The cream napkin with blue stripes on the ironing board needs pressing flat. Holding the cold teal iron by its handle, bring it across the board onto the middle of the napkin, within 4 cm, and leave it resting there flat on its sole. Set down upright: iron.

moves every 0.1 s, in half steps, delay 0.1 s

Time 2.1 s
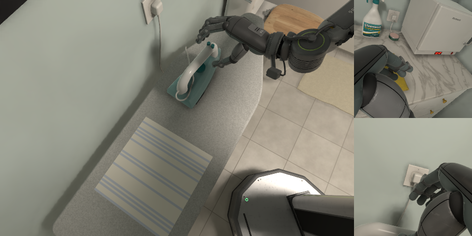C570 R518621346437576513446444563064t518515648i525596649m505597649r485597645l467600630e638571363 L494615086442558557566493575114t518513647i525376648m505376649r485375645l467377622e623615075

R499536509523482500500
R498524505515488499500
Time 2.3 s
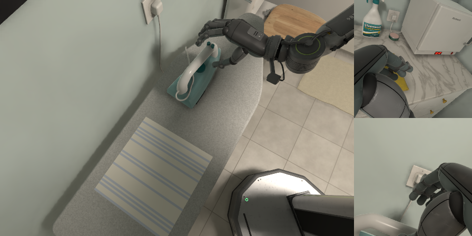C570 R518625348435574516442438553064t518515648i525596649m505597649r485597645l467600630e642575361 L494615086442558557566493575114t518513647i525376648m505376649r485375645l467377622e623615075

hold
hold
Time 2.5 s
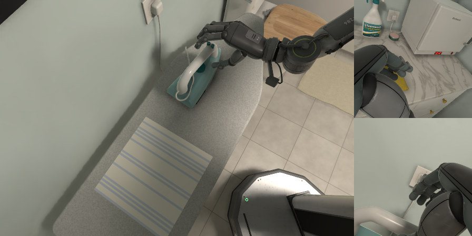C570 R518628348435574517439435547064t518515648i525596649m505597649r485597645l467600630e643577359 L494615086442558557566493575114t518513647i525376648m505376649r485375645l467377622e623615075

hold
hold
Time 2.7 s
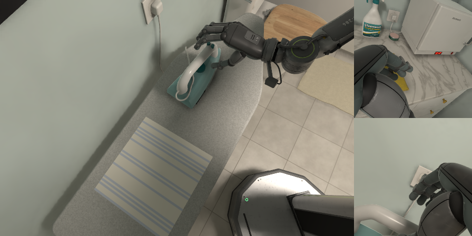C570 R517629348435574517439435545064t518515648i525596649m505597649r485597645l467600630e643577359 L494615086442558557566493575114t518513647i525376648m505376649r485375645l467377622e623615075

hold
hold
R504496499
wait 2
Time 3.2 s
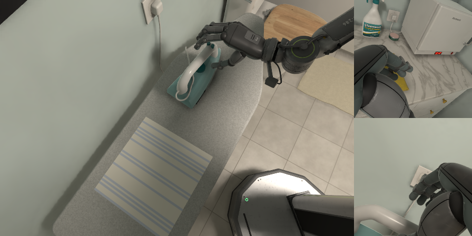C570 R517629348435574517439435545064t518515648i525596649m505597649r485597645l467600630e643577359 L494615086442558557566493575114t518513647i525376648m505376649r485375645l467377622e623615075

R504496499
hold
hold
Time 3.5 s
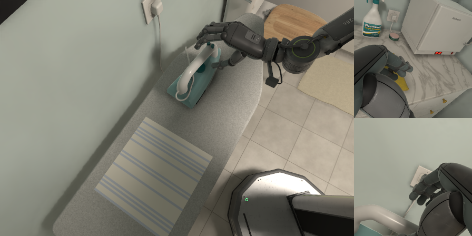C570 R518628348435574517439435545064t518515648i525596649m505597649r485597645l467600630e643577359 L494615086442558557566493575114t518513647i525376648m505376649r485375645l467377622e623615075

R502500499t500501500
R495514498501498502500t500504500i500496500m500496500r500496500l500496500
R489530498t500505500i500495500m500495500r500495500l500495500
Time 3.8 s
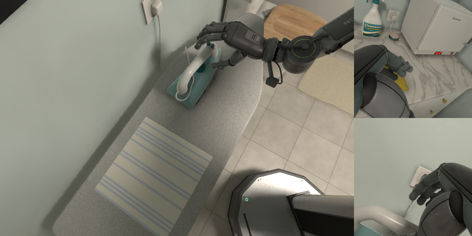C570 R518628348435574517439435545064t518515648i525596649m505597649r485597645l467600630e643577359 L494615086442558557566493575114t518513647i525376648m505376649r485375645l467377622e623615075

R479544501t500505500i500495500r500495500l500495500
R474548503t500504500i500495500m500495500r500495500l500495500
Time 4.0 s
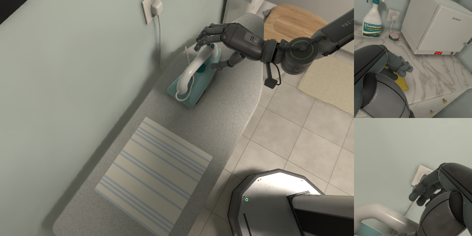C570 R517630348434573517439435545058t518518648i525593649m505594649r485594645l467597630e643580358 L494615086442558557566493575114t518513647i525376648m505376649r485375645l467377622e623615075

R474544505t500504500i500495500m500495500r500495500l500495500
R479534508i500495500r500495500l500495500
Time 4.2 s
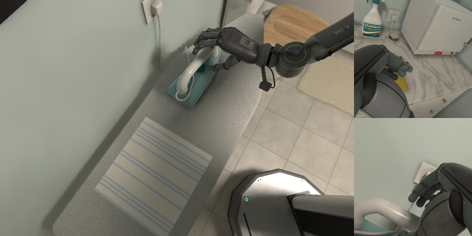C570 R514635348434573517439435545053t518520648i525591649m505591649r485591645l467594630e642585355 L494615086442558557566493575114t518513647i525376648m505376649r485375645l467377622e623615075

R487518505t500504500i500495500m500495500r500495500l500495500
Ri500495500m500496500r500495500l500495500
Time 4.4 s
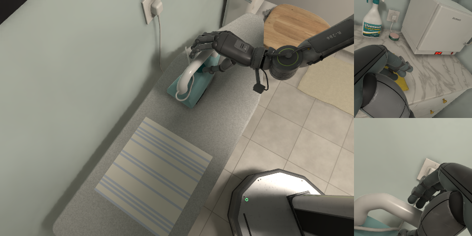C570 R512638349434573517439435545047t518522648i525587649m505588649r485588645l467590630e641589353 L494615086442558557566493575114t518513647i525376648m505376649r485375645l467377622e623615075

Rt500504500i500495500m500496500r500495500l500495500
Rt500504500i500495500m500496500r500495500l500495500
